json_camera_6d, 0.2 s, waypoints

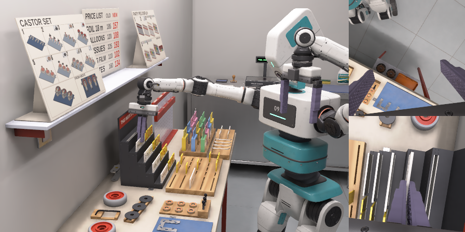R -156 109 1820, -10 99 8, -98 -11 19, 4. L 418 -5 1331, 1 96 28, 45 24 -86, 128. Base. Camera 807, -1 -96 -27
{"right": {"position": [-0.156, 0.109, 1.820], "rotation": [-0.196, 0.064, -0.978, -0.976, -0.110, 0.188], "gripper": 0.004}, "left": {"position": [0.418, -0.005, 1.331], "rotation": [0.893, -0.130, 0.432, 0.451, 0.243, -0.859], "gripper": 0.128}, "base": [0.000, 0.000, 0.000]}

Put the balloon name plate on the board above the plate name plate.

{"right": {"position": [-0.156, 0.110, 1.820], "rotation": [-0.196, 0.065, -0.978, -0.976, -0.110, 0.188], "gripper": 0.022}, "left": {"position": [0.418, -0.005, 1.331], "rotation": [0.893, -0.130, 0.432, 0.451, 0.243, -0.859], "gripper": 0.128}, "base": [0.000, 0.000, 0.000]}
